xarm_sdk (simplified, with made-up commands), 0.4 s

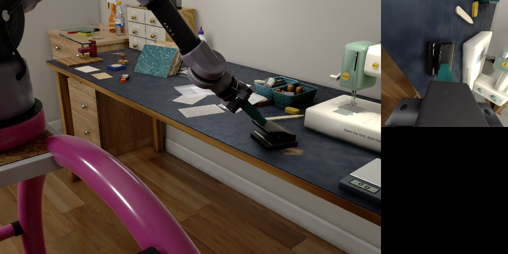R 266 -827 74, -25 -67 -70, -24 -66 71, 0. Camera -449 32 510, 71 -59 -38, -64 -77 0
arm.set_servo_cartesian([265.6, -826.6, 73.9, 134.5, 0.2, -20.3])
arm.set_gripper_position(0)

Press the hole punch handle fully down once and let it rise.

arm.set_servo_cartesian([265.6, -827.0, 107.3, 135.0, 0.1, -20.4])
arm.set_gripper_position(4)
